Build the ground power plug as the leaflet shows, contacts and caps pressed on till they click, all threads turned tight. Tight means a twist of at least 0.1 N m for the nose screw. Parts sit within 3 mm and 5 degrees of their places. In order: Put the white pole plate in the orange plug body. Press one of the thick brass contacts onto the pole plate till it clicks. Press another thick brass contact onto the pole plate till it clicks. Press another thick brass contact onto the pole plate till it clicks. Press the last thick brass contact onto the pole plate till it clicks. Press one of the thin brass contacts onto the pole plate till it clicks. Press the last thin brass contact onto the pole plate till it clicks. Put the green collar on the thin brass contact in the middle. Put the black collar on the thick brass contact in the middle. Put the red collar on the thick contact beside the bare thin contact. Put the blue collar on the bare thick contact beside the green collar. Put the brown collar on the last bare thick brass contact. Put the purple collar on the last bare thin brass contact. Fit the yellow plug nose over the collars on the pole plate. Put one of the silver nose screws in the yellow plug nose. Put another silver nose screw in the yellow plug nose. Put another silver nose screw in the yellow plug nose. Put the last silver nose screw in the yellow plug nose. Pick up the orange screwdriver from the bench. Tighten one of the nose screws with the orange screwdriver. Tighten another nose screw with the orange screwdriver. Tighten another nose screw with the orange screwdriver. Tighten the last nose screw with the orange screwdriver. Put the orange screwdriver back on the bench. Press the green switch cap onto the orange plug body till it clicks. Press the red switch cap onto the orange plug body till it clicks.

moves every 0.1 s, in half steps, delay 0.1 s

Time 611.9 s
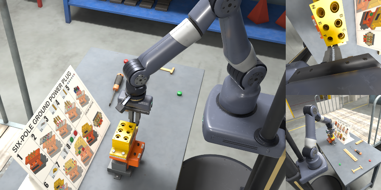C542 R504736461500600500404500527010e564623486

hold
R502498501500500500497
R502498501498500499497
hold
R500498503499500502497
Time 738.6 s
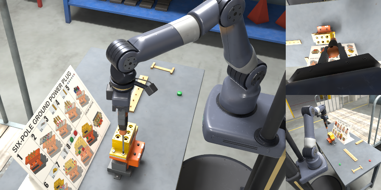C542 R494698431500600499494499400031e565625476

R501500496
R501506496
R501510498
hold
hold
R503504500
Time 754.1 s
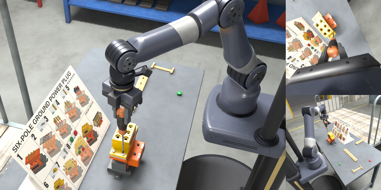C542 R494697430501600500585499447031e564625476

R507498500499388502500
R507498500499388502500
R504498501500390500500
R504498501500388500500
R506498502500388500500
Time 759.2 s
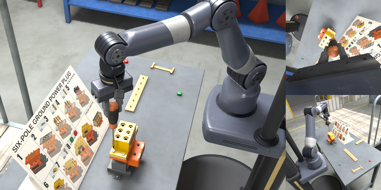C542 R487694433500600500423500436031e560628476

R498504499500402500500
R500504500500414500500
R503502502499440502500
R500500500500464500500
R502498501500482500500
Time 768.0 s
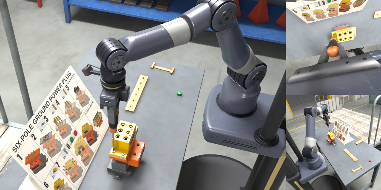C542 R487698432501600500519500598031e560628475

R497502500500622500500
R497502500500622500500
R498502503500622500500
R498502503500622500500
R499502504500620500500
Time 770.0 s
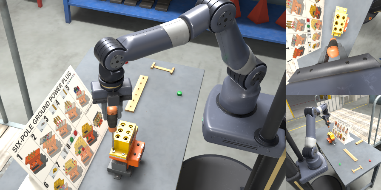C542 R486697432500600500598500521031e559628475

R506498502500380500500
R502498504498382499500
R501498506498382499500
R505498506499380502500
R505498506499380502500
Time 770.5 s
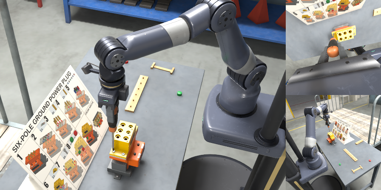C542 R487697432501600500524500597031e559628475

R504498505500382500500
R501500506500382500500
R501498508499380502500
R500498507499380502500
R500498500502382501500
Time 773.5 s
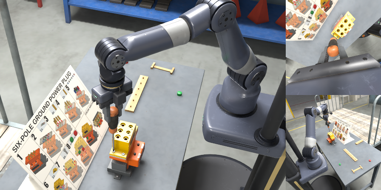C542 R487698432500600499583500555031e559628475

R495510504501622498500
R496510505501622498500
R499510502503622500500
R502510504502612501500
R501510506500572500500
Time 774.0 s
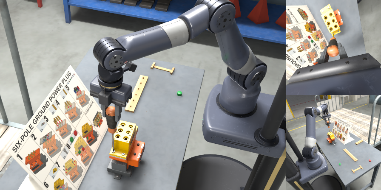C542 R486698432500600500586500450031e558629475

R501510506498528499500
hold
hold
R500508500501496498500
R500504500501492498500
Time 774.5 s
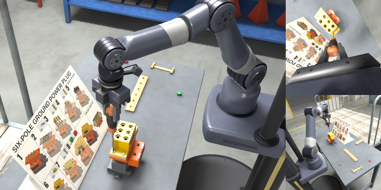C542 R486698432500600499574499433031e558629475

R503494502500492500500
R505482504499492502500
R503480502500470500500
R500490503500442500500
R500498503500416500500
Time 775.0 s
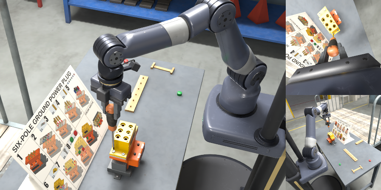C542 R486695432501600500586499449031e559629475

R505496504499398502500
R505496504499390502500
R503496502500388500500
R502498504500388500500
R503498502500388500500
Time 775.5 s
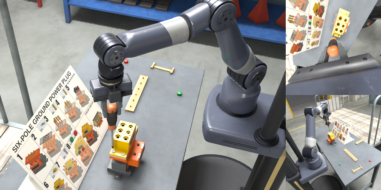C542 R486695433500600500594500533031e559628475

R503496502500390500500
R502498501500388500500
R502498501500386500500
R504496505499388502500
R504496505499390502500
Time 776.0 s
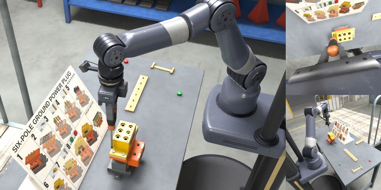C542 R486695433501600500507500600031e559628475

R502496504500388500500
R502498504500388500500
R503498502500386500500
R502498501500388500500
R502498501500388500500
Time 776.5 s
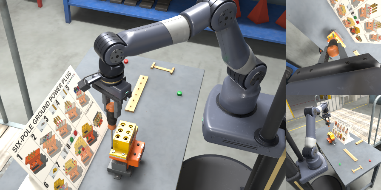C542 R486694433501600500417501555031e559628476

R504498505499388502500
R504496505499390502500
R502498501500388500500
R500500500500388500500
R502502501499388502500
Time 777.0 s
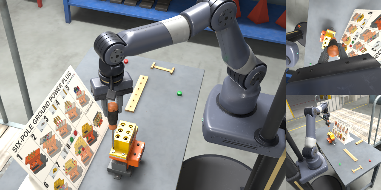C542 R486694433501600500407501464031e559628476

R500502503499392502500
R500502503499400502500
R498502499500414500500
R498500499500438500500
R500500500500462500500
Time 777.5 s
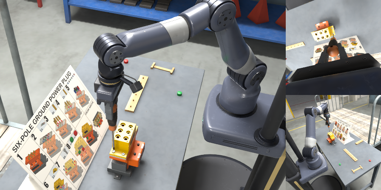C542 R486695433501600500481500402031e559628476

R505500504499482502500
R505498504
R502496501500500500500
R500498500
hold
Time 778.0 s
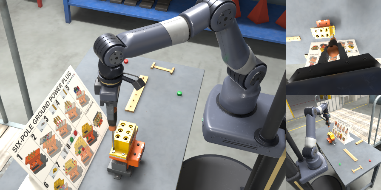C542 R486696433500600500493500400031e559628476

hold
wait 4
R503504502
R503510502
R502512501
R502510501
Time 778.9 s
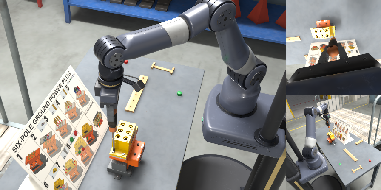C542 R486697433501600500493500400031e559628476

R502508501
hold
hold
R502500501
R502494501
R500496503
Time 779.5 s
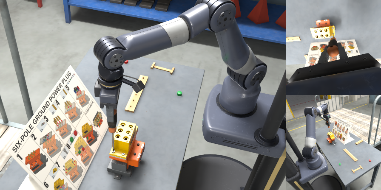C542 R486697433500600500493500400031e559628475

R499500502
R499506502
R499508502
hold
hold
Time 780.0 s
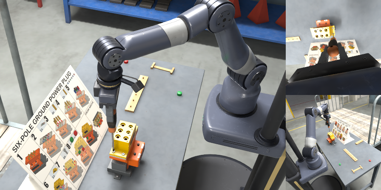C542 R485697433501600500493500400031e558629475

R502500501
R502494501
R506494502
R510498503
R509506502
R506510502
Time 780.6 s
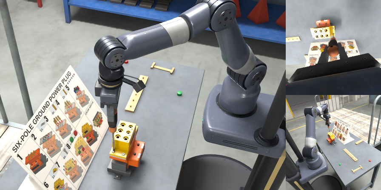C542 R486697433500600500493500400031e559628476

R504508501
hold
hold
R504500501
R503494502
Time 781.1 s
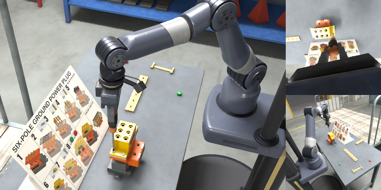C542 R486697433499600500493500400031e559628476

R502496504
R500502507
R500508507
R499512504
R500512503
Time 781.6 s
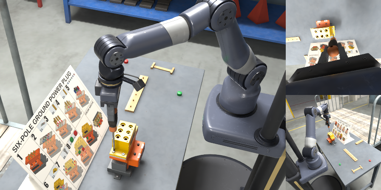C542 R486697434500600499493499400031e559628476

hold
hold
R500504503
R500498503
R502500501
R501504498
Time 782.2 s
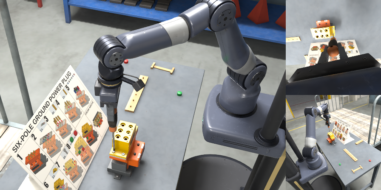C542 R486697433501600499493500400031e559628476

R503506500
R502508501
hold
hold
R500508503500550497500
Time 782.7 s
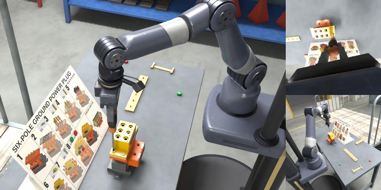C542 R486697433500600500493500400031e559628475

R502510504500600497500
R508508503500618500500
R508508503500620500500
R505510504498620499500
R506510502498620499500
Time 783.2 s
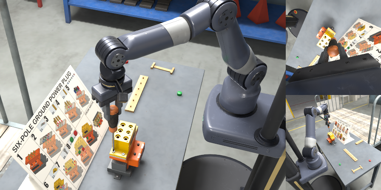C542 R487697434500600500423500436031e559628476

R506510502498620499500
R501510498500620497500
R501510498500620497500
R505510496500620500500
R502510497500620500500
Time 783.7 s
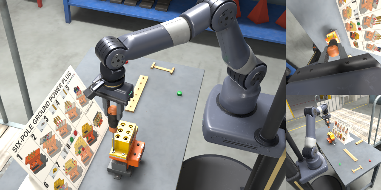C542 R487697433501600500414501551031e559628476

R502510497500620500500
R501510496500620500500
R500510497500620500500
R497510500498622499500
R498510499500620500500
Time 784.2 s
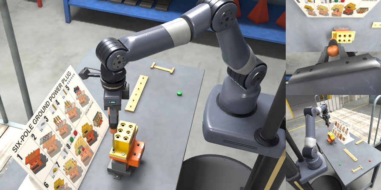C542 R488698432501600500509500600031e559628475

R497510500500622500500
R497510500500620500500
R498510503500620500500
R498510503500620500500
R499510504500622500500
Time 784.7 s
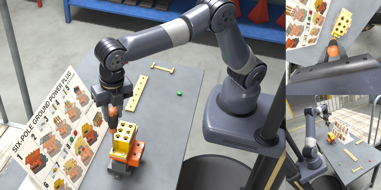C542 R487698432500600499594500535031e559628475

R498510503501622498500
R498510503501620498500
R499510504501610498500
R502510504500568500500
R503510502500526500500
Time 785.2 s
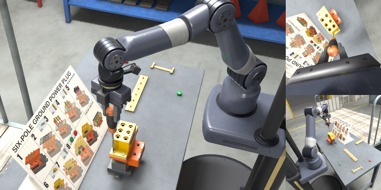C542 R486698432500600500577500436031e558629475

hold
R500510503500502497500
hold
R500510503
hold
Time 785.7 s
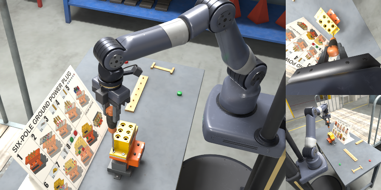C542 R486698432500600500573500432031e558629475

R503508502500494500500
R503504502500490500500
R500494500501492498500
R502484501501490498500
R503482502500468500500
R505488504499442502500
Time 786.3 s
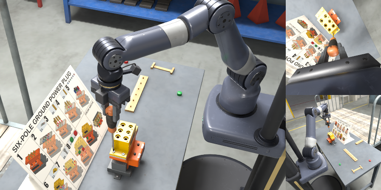C542 R486697432501600500578500437031e558629475

R503494502499416502500
R502496501500398500500
R503498502500390500500
R501498506498388499500
R499496504498388499500
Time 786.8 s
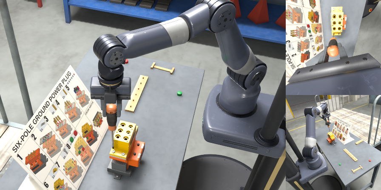C542 R486695432500600500599500512031e559628475

R504498505499390502500
R505498504499388502500
R503496502500388500500
R500498503500388500500
R502498501500388500500
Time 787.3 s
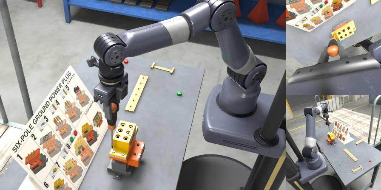C542 R486695433501600500538500592031e559628475

R504496505499388502500
R504496505499386502500
R502496501500388500500
R502498501500390500500
R502498501500388500500
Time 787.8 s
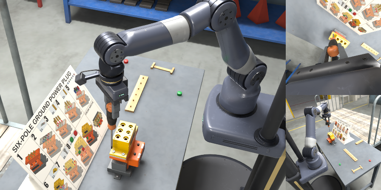C542 R486694433501600500438501578031e559628476

R504496505499388502500
R504498505499388502500
R504498505499390502500
R502500501500388500500
R500500500500388500500
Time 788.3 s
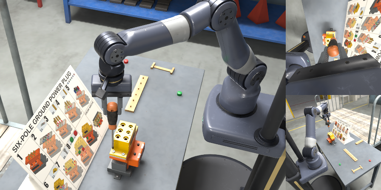C542 R486694434501600499401501485031e560628476

R500502500499388502500
R500502500499390502500
R500502503499400502500
R498502499500414500500
R500500500500438500500
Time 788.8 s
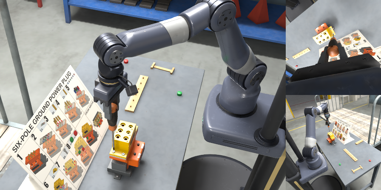C542 R486695433501600500461500408031e559628476

R500500500500462500500
R503498502499482502500
hold
hold
hold
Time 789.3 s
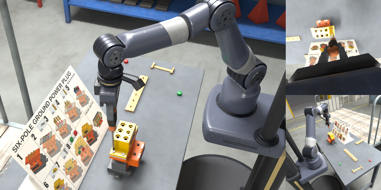C542 R486696433500600500493500400031e559628476

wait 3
R503504502
R503512502
R502512501
R502510501
hold
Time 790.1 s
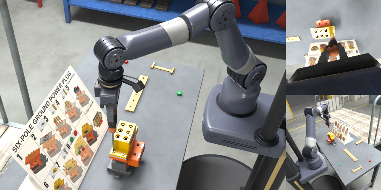C542 R486698433500600500493500400031e559628475

hold
R502508501
hold
R502506501
R502500501
R502494501
R500494503
R498500503
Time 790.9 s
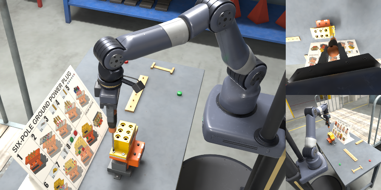C542 R486697433500600500493500400031e559628475

R499506502
R502508501
hold
hold
hold
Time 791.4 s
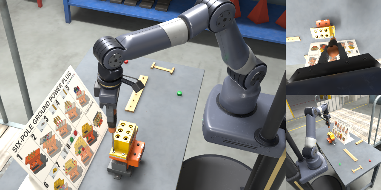C542 R486698433501600500493500400031e558629475

R499500502
R500492503
R506494502
R512498501
R507506500
R504510501
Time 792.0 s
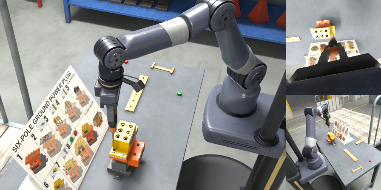C542 R486697433500600500493500400031e559628476

hold
hold
hold
R504500501
R503494502
R502494504
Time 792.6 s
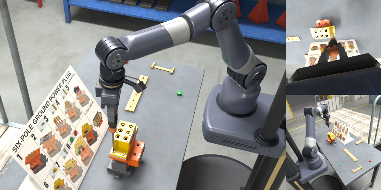C542 R486698433499600500493500400031e560628476

R500500507
R498506506
R499510504
R500512503
hold
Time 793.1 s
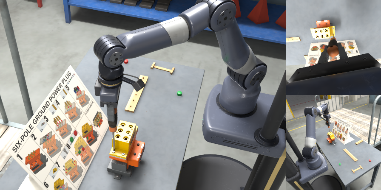C542 R486697434501600499493499400031e559628476

hold
R500504503
R500496503
R500498500
R501502498
R503506500
R503508500
